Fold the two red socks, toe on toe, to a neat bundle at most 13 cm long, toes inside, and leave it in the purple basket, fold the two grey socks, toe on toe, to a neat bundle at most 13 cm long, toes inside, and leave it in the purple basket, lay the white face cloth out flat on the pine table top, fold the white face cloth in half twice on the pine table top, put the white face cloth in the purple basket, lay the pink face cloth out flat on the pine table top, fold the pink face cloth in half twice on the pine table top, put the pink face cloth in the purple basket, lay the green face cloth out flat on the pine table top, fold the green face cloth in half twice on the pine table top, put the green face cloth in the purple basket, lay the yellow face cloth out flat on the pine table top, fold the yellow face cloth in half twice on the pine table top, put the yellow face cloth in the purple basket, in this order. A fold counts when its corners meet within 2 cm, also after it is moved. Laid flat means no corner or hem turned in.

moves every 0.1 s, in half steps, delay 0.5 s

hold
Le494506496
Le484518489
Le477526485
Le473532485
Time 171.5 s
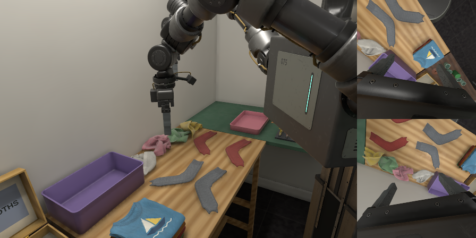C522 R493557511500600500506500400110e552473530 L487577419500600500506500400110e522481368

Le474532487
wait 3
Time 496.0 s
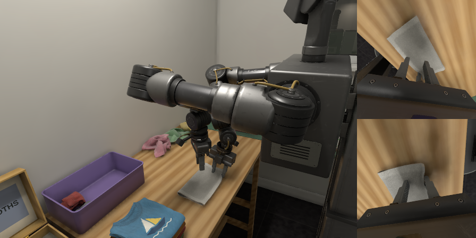C522 R539664475486598510580517443040e543561518 L516640453503600505479495598036e474540415

R506500496 L499530460496462502500e496522494
R506500496500500500496 L503530466498466500500
R506500496 L505532470498470500497
R508500496500500500496 L507536474498472500500
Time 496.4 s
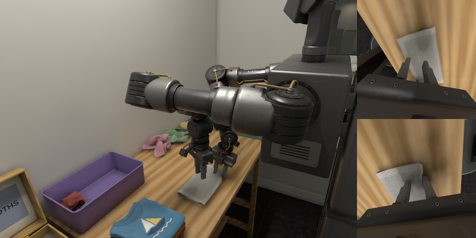C522 R540665474486598510580517443032e543561518 L516645445500600503453498588032e472545412

R508500494 L505536476500474500500
R506500496500500500496 L505536480500474500500
R504500496 L505532484500476500500
R504500498500500500496 L502530490500482500500
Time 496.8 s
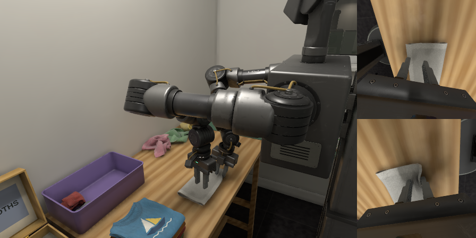C522 R541665474486598510580517443024e542562517 L516651437500600500433500574032e471550411

L502526496
R502502500500500500497 L500522500
L500520500
R500502500500500500497 L500518500
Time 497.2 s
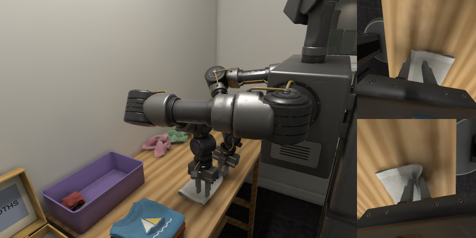C522 R542665473485598510580518443016e542562516 L517658433500600500421500561029e470557409

L500514500
R500502500500500500497 L500508500
hold
hold
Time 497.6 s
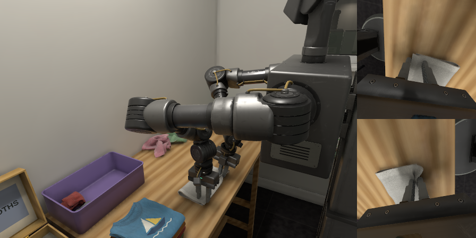C522 R542665473485598510580518443011e542562515 L517663432500600500417500556029e471563408

hold
L498502502500500500496
R500502500500500498506
L496502504500500500496
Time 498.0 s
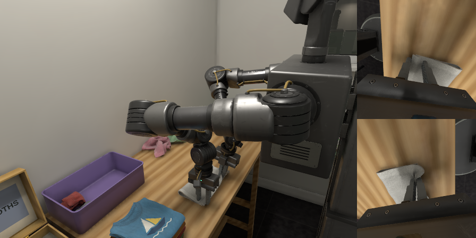C522 R542664473485598510580518443006e542562515 L517665432500600500417500556029e471565407

L494502504500500498496
L492502506
L492502506500500500496
L492502506
L494502506498500500496
L494502506
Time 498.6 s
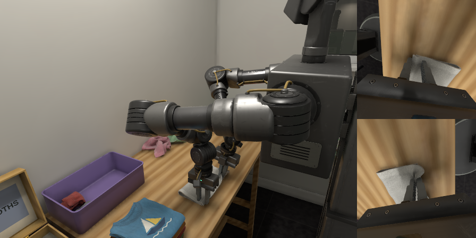C522 R542664473486598510580518443006e542562515 L517665432499600500417499556024e471565407

L494502504500500500496
hold
L498502500500500500497
L500502500
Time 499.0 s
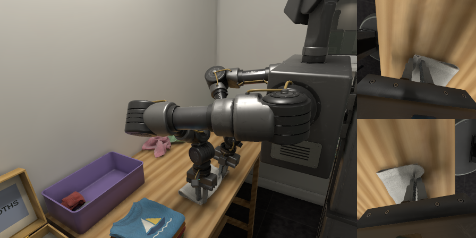C522 R542664473486598510580518443006e542562515 L515665433499600500417499556018e470565407

L500502500500500500497
hold
hold
hold
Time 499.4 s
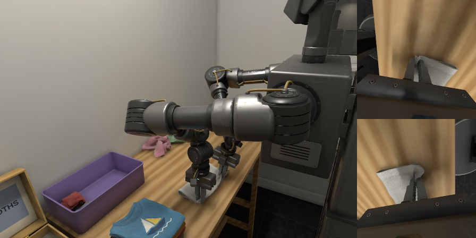C522 R542664473486598510580518443006e542562515 L515665434499600500417500556011e470564406

R500498500 L500498500502500502500
R500494502 L500494502502500504506
R498490502 L498488502504500506500e504484512
R496484504 L498484502504502506500
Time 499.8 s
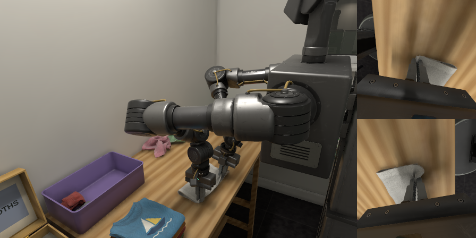C522 R542664473486598510580518443006e542562515 L514665434499600500417499556005e470564406

R492478506e498472508 L494476506506500508500
R486472507e500468508 L488472508506500510500
R484470509e502466508 L484470509508500510500
R486474509e502472512 L486474509506500510500
R492484508e502482510 L492484508504500506500
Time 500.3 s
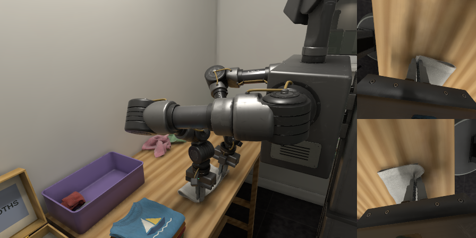C522 R542663473486599510580517443006e542561516 L514664434497600502417497556005e470563407

Re500492504 L498494504
R498498500
hold
hold
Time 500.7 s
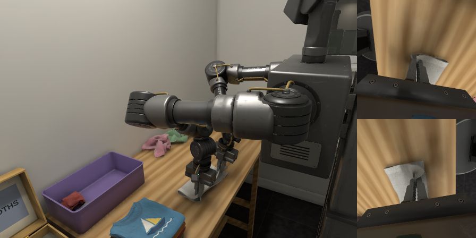C522 R540659474486599510580517443006e542556517 L513660435492600505418490556005e471558409

hold
R494494502500494500500 L504508496498500496500
R486486501500490500500 L508516494494500492500
R478480501502488500500 L510524492492500490500
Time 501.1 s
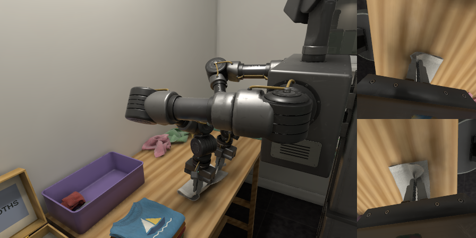C522 R539656475486599510580517443006e542553518 L511657436488599507418486556005e471556411

R476476501502486498500 L512528492492500490500
R472476501502486498500 L512528490494500488500
R470474503502486498500 L512522492494500490500
R462476503500484498500 L508514494496500492500
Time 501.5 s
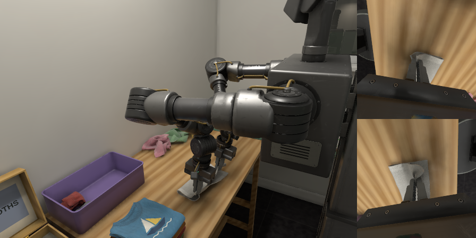C522 R538656475486598510581517444006e542553518 L511657436489599507418487556005e471557410

R454476502500482498500
R450478502500480496500 L502502498
R448478502502480496500
R452478502502478496500
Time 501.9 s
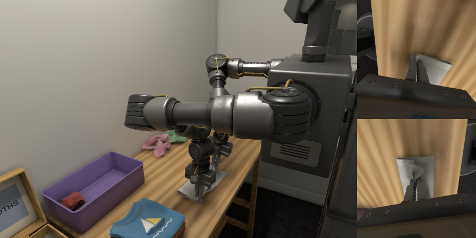C522 R534652476486599510586517452006e543548518 L513662434496600502418496556005e470561408

R462484503502480498500
R484496503502490502500
R504510504504502508500
R518518507506508512500
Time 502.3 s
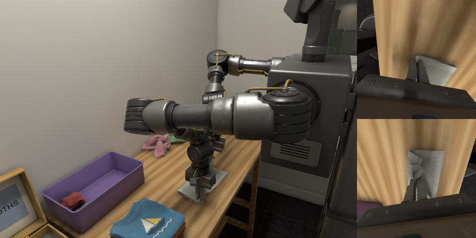C522 R525647476487599509591516462006e543544519 L515664434500600501417500556005e470563406

R524522507506510512500
R526526507506510512500e493514486
R526526505506510512500e491522484
R526526503506512512500e491524482
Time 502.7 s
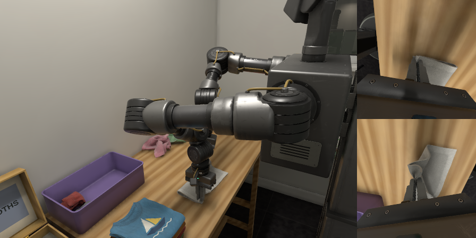C522 R518644476487599508595515473006e543541518 L515664434500600501417500556005e470563406

R526526503504512512500 L500500500
R524530501504514512500
R522530501502514510500
R522528499502514510500
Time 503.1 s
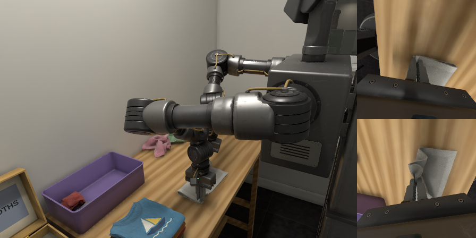C522 R522649478480597513592523468006e542544517 L515664434500600500417500556005e470563406

R522526499502512510500
R520522499502510510500
R518518499
R516514497502504504500
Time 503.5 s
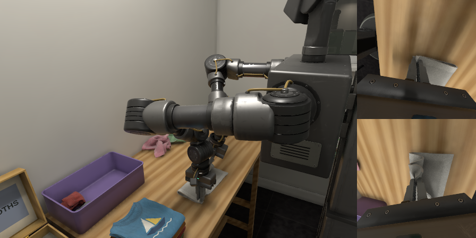C522 R527654478473595517587531461006e540550513 L515664434500600500417500556005e470563406

R516512499502506504500 L500500500498500500500
R514512499500506504500
R510510498500504504500
R506506500
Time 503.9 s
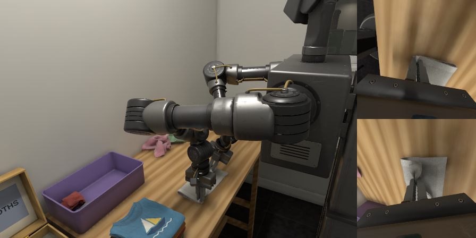C522 R531659478469593521581537455006e539556509 L515664434500600500417500556005e470563406

hold
hold
hold
hold
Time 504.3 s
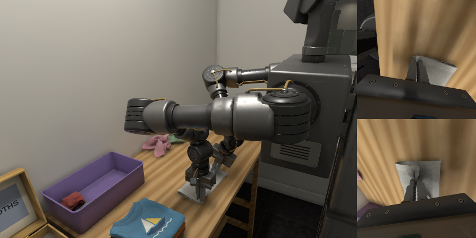C522 R534662478467592522578540452006e538560506 L515664434500600500417500556005e470563407

L502500498500500500510
L504500496500500500508
L506500496
L508500496500500500505
L508500494
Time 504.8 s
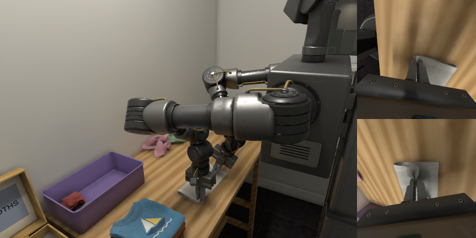C522 R535663478466591522578541452006e538561505 L515664434500600500417500556005e470563407

L510500494500500500513
L510500494
L508500494500500500506
L506500494
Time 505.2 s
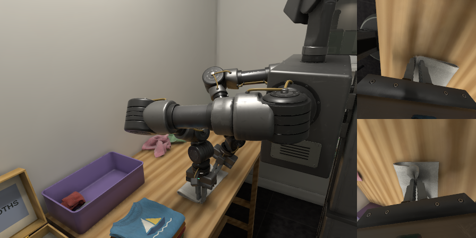C522 R535663478466591522578541452006e538561505 L515664433500600500417500556013e470563407

L504500496
hold
hold
hold
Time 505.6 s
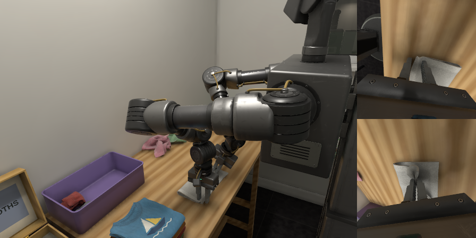C522 R535663478466591522578541452006e538561505 L517664432500600500417500556031e471564407

L500500500500500500496
L498500502
hold
L496498502500500500496
L494498502
L494500504500500500496
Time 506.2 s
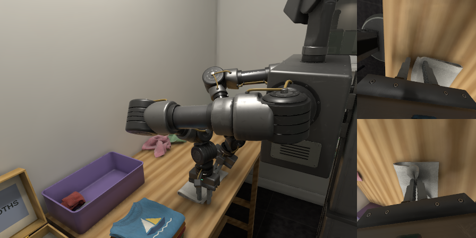C522 R535663478466591522578541452006e538561505 L518664431500600500417500556032e471564408

L494500504
L496500504500500500496
L496500502
L498500502500500500496
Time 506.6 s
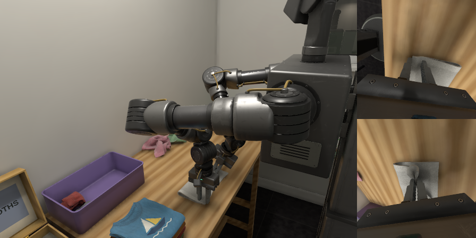C522 R535663478466591522578541452006e538561505 L517664432500600500417500556024e471564408

L498500500
L500500500500500500497
L500500500
L500500500500500500497
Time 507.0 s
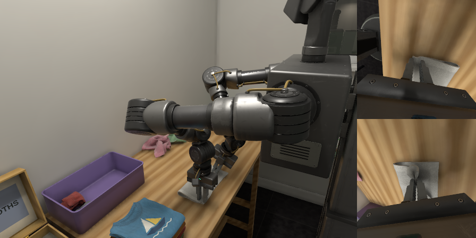C522 R535663478466591522578541452006e538561505 L516664432500600500417500556016e470564407

hold
L500500500500500500497
hold
hold
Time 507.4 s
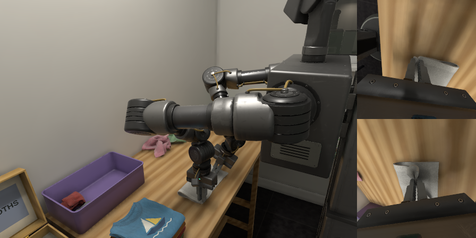C522 R535663478466591522578541452006e538561505 L516664432500600500417500556009e470564407

R502496500498502498500 L498496502502500504500
R502492498496504494500 L494492504504500506500
R504486498494504492500 L492488506504500506506
R502482498492504492500 L490484506504500506500
